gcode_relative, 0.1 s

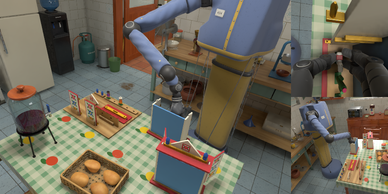R 609 130 72, 13 40 -91, 96 17 22, 9, tips 0 -17 176, 15 14 178, -15 15 178. Base. Camera 1374 648 880, -57 -62 -55, -76 65 6

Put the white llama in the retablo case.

G91 G1 X-0.1 Y0.4 Z-1.9 A0.0 B0.0 C0.0 S0.0
